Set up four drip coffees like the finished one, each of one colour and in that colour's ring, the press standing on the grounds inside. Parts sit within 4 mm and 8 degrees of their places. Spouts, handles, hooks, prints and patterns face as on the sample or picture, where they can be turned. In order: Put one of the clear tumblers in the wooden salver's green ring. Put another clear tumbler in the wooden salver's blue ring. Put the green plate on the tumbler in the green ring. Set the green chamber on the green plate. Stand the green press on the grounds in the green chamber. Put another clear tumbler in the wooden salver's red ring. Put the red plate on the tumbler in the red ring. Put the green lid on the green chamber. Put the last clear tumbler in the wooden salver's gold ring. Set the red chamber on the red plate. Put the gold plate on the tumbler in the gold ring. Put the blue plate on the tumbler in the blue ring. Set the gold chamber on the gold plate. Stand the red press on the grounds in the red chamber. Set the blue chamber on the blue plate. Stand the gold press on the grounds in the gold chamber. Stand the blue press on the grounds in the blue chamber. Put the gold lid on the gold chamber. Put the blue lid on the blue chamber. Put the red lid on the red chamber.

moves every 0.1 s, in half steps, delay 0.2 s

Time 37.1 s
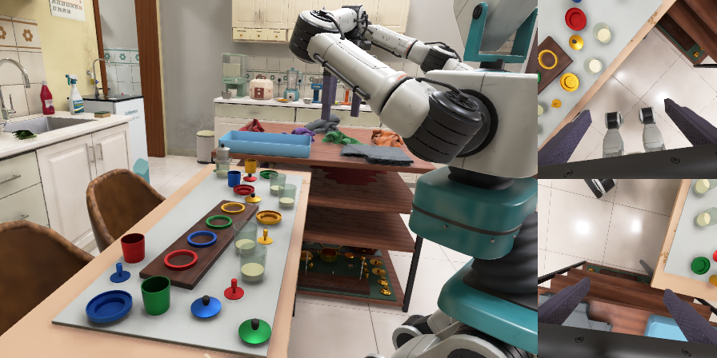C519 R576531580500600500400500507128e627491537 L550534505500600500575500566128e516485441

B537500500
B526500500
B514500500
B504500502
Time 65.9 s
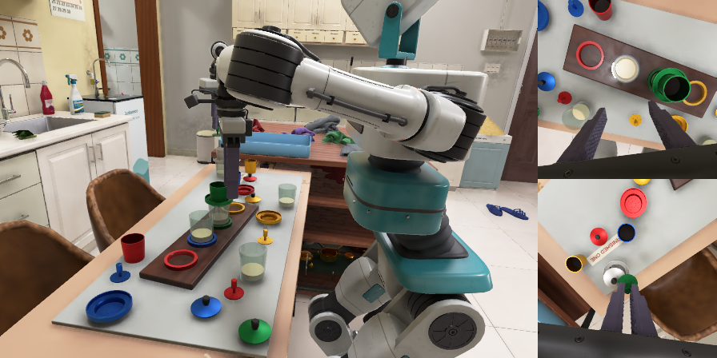C519 R456556553495600508417501444010e532504563 L483571430500600500480500598073e500501357

R516506393497508499500 L531526432e530508434
R516504393497508499500 L531526432
R516502395498508501500 L530526434
R514504395498508501500e470486468 L528530440
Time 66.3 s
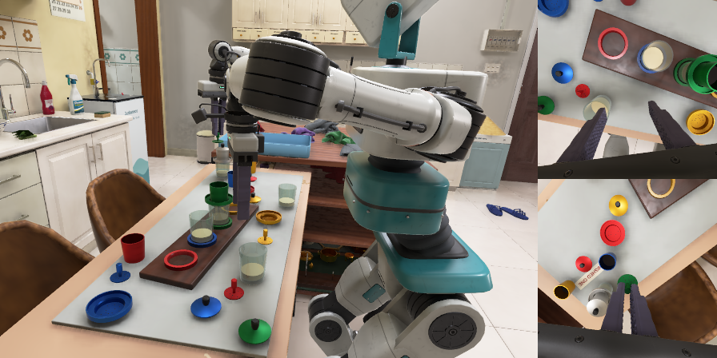C519 R460557530496600508414500449010e528503560 L490576415500600500480500598073e507504342

R514506394499508498500 L524530447
R516504393499506498500 L518526460
R516504395498506501500 L512524473
R514504395498506501500 L507520485
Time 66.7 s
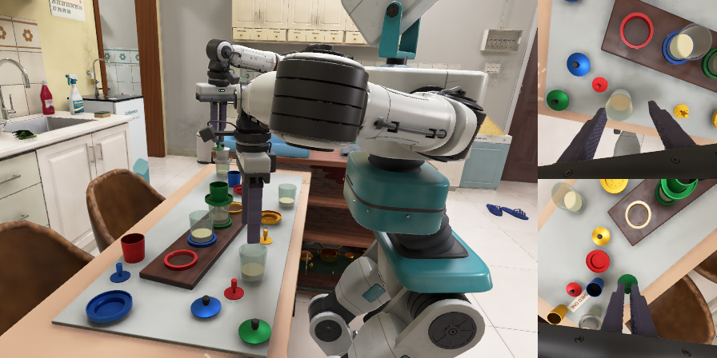C519 R463558506496600508411501454010e520501552 L495583404500600500480500598073e514508331

R516504395498508501500 L504512492
R516504393500506500500 L501506497
R516506393500506500500e467488431 L500502500
R514508395498506501500e471488430
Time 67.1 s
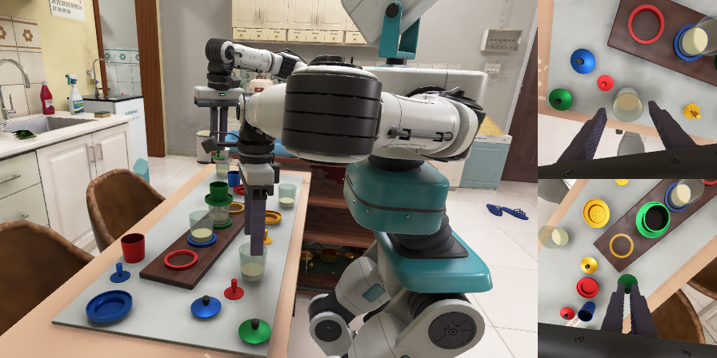C519 R467559483496600509409500459010e512499539 L496586402501600500480500598073e515509330

R514510402498504501500
R513516415498504501500
R509520433
R504520458500502500500
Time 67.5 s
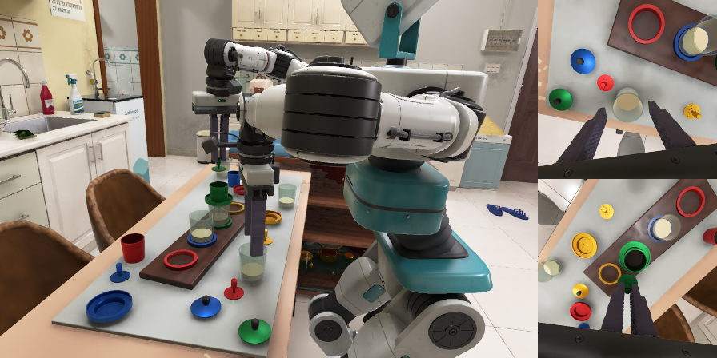C519 R470561462497600508407500462010e506498523 L496586402501600500480500598073e515509330

R503518480
R502510493
hold
R500500500
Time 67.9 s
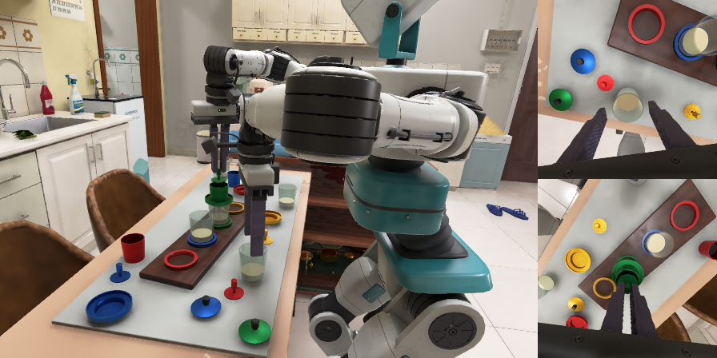C519 R471565456497600509407500463010e505500518 L496586402501600500480500598073e515509330

hold
R500502500 L500502500
R500510500 L500512500
R501522502 L500524500
R501530502 L500530500
R500534500 L498530501
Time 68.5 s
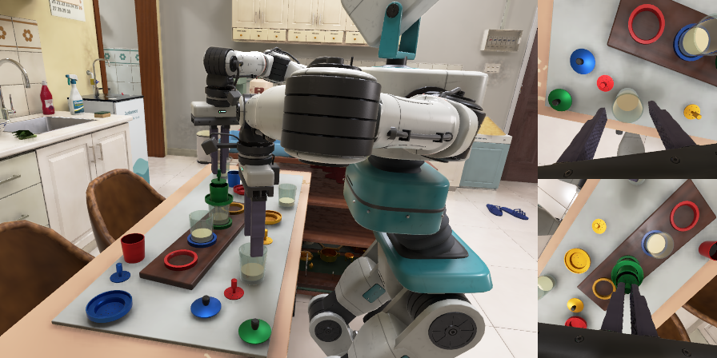C519 R471567456497600509407500463010e504501519 L496587402501600500480500598073e515511330

R500532500 L500526500
R500530500 L500518500501500502481
R500524500 L500510500
R500516500498500501510
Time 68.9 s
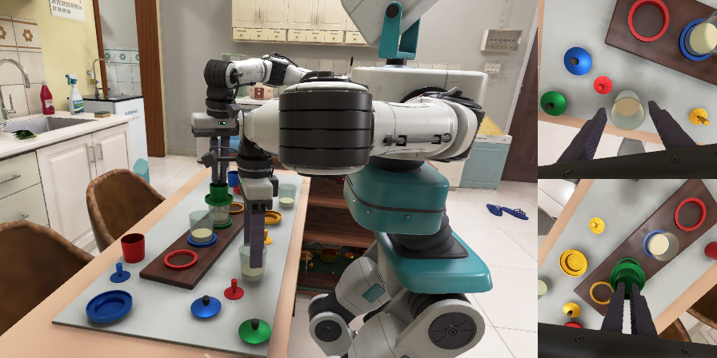C519 R471574456497600509407500463010e504504519 L496594402501600500480500598073e514513330

R500508500500500500504 L500502500
hold
hold
R500502500
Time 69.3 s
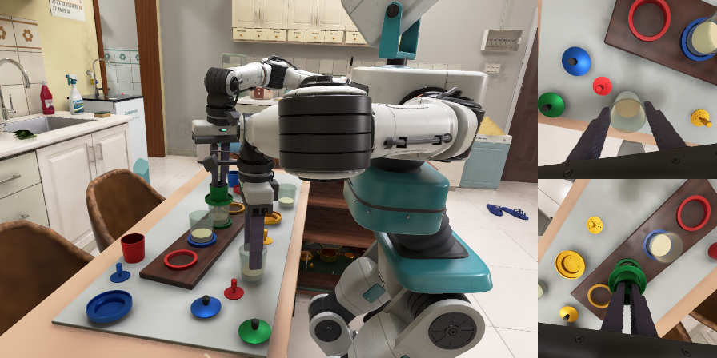C519 R471576456497600508407500463010e503505519 L496594402500600500480500598058e514513330

L500500500500500500495
hold
hold
R500492500 L500496500
R500486500 L500490500
